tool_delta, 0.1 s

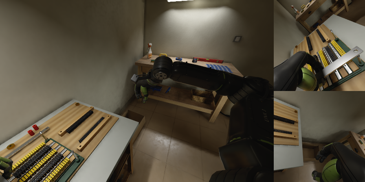R 26 328 438, 0 100 -1, -50 1 87, 30, tips 15 24 124, 24 69 125, 6 69 125, -10 40 66, -21 39 59. L -469 450 137, -1 100 1, -41 0 -91, 16, tips 15 -31 124, 22 -62 125, 6 -62 125, -10 -43 56, -22 -42 51. Base. Camera 590, 0 54 84, 100 0 0

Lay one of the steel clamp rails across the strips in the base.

R500500500500500500501t501500500i500500500m500500500r500500500l500500500 L500499509500502499485t504468486i498518493m499514493r500500500l501500500 B500500500
